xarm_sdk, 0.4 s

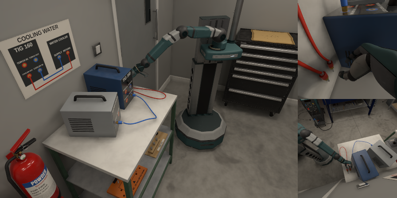R 245 -794 921, -35 -63 -69, 83 -56 9, 20, tips 15 22 124, 15 71 125, 6 43 74. Base. Camera 1586 -656 1725, -81 4 -59, 7 100 -3
arm.set_servo_cartesian([245.2, -794.1, 921.3, 172.8, 45.6, 50.8])
arm.set_gripper_position(174)
arm.move_thumb(15.0, 22.4, 124.1)
arm.move_index(15.4, 70.8, 125.2)
arm.move_middle(6.4, 43.4, 73.9)
base.move(0.0, 0.0, 0.0)

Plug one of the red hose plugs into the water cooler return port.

arm.set_servo_cartesian([247.0, -802.5, 891.0, 178.8, 51.2, 59.2])
arm.set_gripper_position(175)
arm.move_thumb(14.9, 22.5, 124.1)
arm.move_index(14.7, 71.0, 124.8)
arm.move_middle(6.0, 43.3, 73.9)
